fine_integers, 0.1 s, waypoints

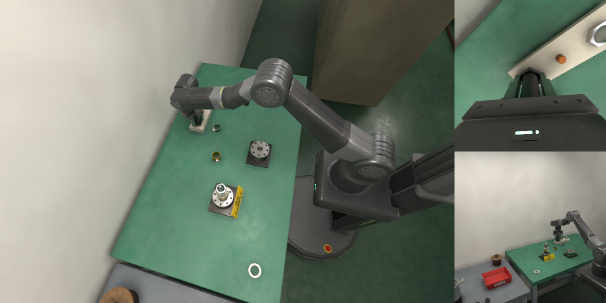R 755 -119 891, 0 0 -100, -50 -86 0, 40. Base. Camera 416 417 1683, 17 -45 -88, -96 -26 -6
75465,-11924,89066,30304,-8170,-1,3952,0,0,0

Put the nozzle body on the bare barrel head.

75478,-11870,89061,30352,-8042,57,2959,21,-56,1
